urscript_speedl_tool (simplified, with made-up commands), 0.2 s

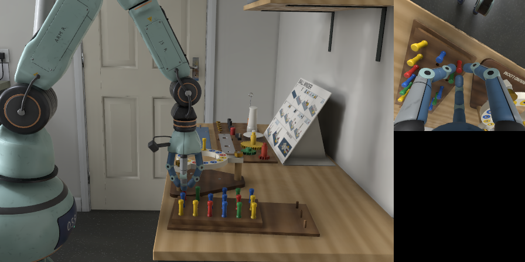R -26 414 1036, 0 100 0, 3 0 100, 18, tips 0 -16 147, 15 8 147, -15 8 147. Base. Camera 485, 0 25 97, 100 -2 0

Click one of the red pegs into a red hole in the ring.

speedl(in_tool([0.001, 0.001, 0.029, 0.00, 0.00, 0.00]), a=5)
rq_move(238)
set_thumb([0.000, 0.020, 0.000])
set_index([-0.019, -0.005, 0.001])
set_middle([0.019, -0.005, 0.001])
set_base([0.000, 0.000, 0.00])
